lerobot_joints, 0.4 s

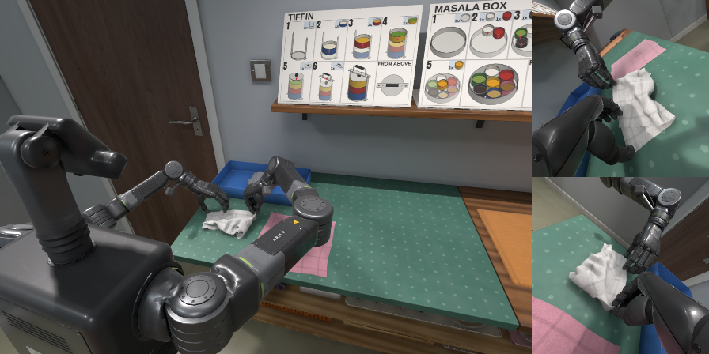R joints 88 23 -88 59 117 -66 -65, 591 -71 821, 0 0 -100, -3 100 0, 0, tips 15 40 125, 22 53 126, 4 51 126, -13 47 122, -27 49 110. L joints 59 27 -44 75 86 -71 -51, 571 92 802, 4 -18 -98, -20 96 -19, 60, tips 15 -12 124, 21 -87 125, 4 -87 125, -12 -87 122, -28 -89 109. Torso joints 216. Base. Camera -145 -432 1509, 77 32 -55, 34 -94 -7
{"right_j1.pos": 88.3, "right_j2.pos": 23.4, "right_j3.pos": -88.0, "right_j4.pos": 58.9, "right_j5.pos": 117.2, "right_j6.pos": -65.6, "right_j7.pos": -64.8, "right_grip.pos": 0, "right_thumb_x.pos": 14.5, "right_thumb_y.pos": 39.7, "right_thumb_z.pos": 125.1, "right_index_x.pos": 21.5, "right_index_y.pos": 52.7, "right_index_z.pos": 126.2, "right_middle_x.pos": 4.4, "right_middle_y.pos": 50.9, "right_middle_z.pos": 125.6, "right_ring_x.pos": -12.6, "right_ring_y.pos": 47.3, "right_ring_z.pos": 121.7, "right_little_x.pos": -27.1, "right_little_y.pos": 49.2, "right_little_z.pos": 109.7, "left_j1.pos": 58.8, "left_j2.pos": 27.5, "left_j3.pos": -43.5, "left_j4.pos": 75.1, "left_j5.pos": 86.5, "left_j6.pos": -71.2, "left_j7.pos": -51.5, "left_grip.pos": 63, "left_thumb_x.pos": 15.4, "left_thumb_y.pos": -11.5, "left_thumb_z.pos": 124.3, "left_index_x.pos": 21.3, "left_index_y.pos": -86.8, "left_index_z.pos": 125.0, "left_middle_x.pos": 4.4, "left_middle_y.pos": -87.0, "left_middle_z.pos": 125.3, "left_ring_x.pos": -12.3, "left_ring_y.pos": -87.3, "left_ring_z.pos": 121.9, "left_little_x.pos": -27.8, "left_little_y.pos": -89.2, "left_little_z.pos": 109.2, "t1.pos": 216.2, "forward.pos": 0.0, "left.pos": 0.0, "turn_left.pos": 0.0}

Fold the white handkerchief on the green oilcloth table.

{"right_j1.pos": 87.1, "right_j2.pos": 22.6, "right_j3.pos": -89.0, "right_j4.pos": 57.8, "right_j5.pos": 117.5, "right_j6.pos": -64.1, "right_j7.pos": -66.0, "right_grip.pos": 0, "right_thumb_x.pos": 16.8, "right_thumb_y.pos": 60.0, "right_thumb_z.pos": 117.4, "right_index_x.pos": 19.6, "right_index_y.pos": 40.8, "right_index_z.pos": 121.8, "right_middle_x.pos": 4.7, "right_middle_y.pos": 45.4, "right_middle_z.pos": 122.8, "right_ring_x.pos": -12.6, "right_ring_y.pos": 47.7, "right_ring_z.pos": 121.6, "right_little_x.pos": -27.2, "right_little_y.pos": 49.1, "right_little_z.pos": 109.7, "left_j1.pos": 63.5, "left_j2.pos": 25.3, "left_j3.pos": -48.9, "left_j4.pos": 72.2, "left_j5.pos": 81.5, "left_j6.pos": -76.8, "left_j7.pos": -49.7, "left_grip.pos": 72, "left_thumb_x.pos": 14.6, "left_thumb_y.pos": -2.3, "left_thumb_z.pos": 124.3, "left_index_x.pos": 21.3, "left_index_y.pos": -86.9, "left_index_z.pos": 124.9, "left_middle_x.pos": 3.7, "left_middle_y.pos": -86.8, "left_middle_z.pos": 124.6, "left_ring_x.pos": -12.2, "left_ring_y.pos": -87.5, "left_ring_z.pos": 121.9, "left_little_x.pos": -27.9, "left_little_y.pos": -89.1, "left_little_z.pos": 108.8, "t1.pos": 216.6, "forward.pos": 0.1, "left.pos": 0.0, "turn_left.pos": 0.0}
